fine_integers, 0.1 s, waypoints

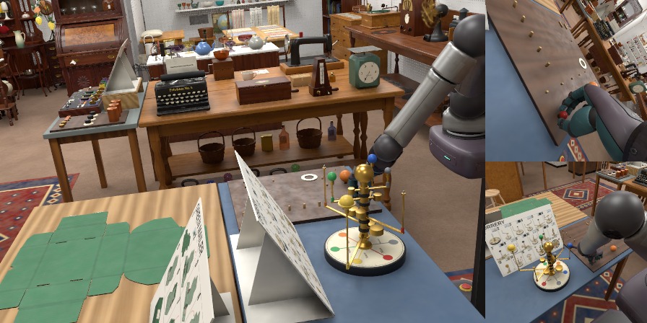R 394 52 34, -15 -8 -99, 50 -87 0, 12, tips 15 33 124, 24 60 125, 6 60 125, -10 40 65, -21 39 58. Base. Camera 773 1422 736, -1 -93 -36, -99 5 -9
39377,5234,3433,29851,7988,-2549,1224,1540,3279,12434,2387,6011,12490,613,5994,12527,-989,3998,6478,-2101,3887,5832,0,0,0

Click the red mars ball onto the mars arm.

39439,5231,4699,29794,7975,-2703,0,1602,3758,12358,2360,5819,12447,605,5633,12381,-985,3990,6078,-2091,3991,5510,6,-14,0
